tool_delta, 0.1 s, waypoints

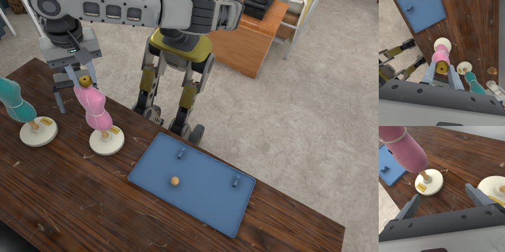R -331 695 515, 25 63 -73, -95 0 -32, 110. L -226 452 420, 1 100 0, -90 1 -43, 30. Base. Camera 794, 7 84 54, 100 -8 0

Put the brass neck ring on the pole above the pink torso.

R500500500500500501500 L489507498500500500470 B499500500
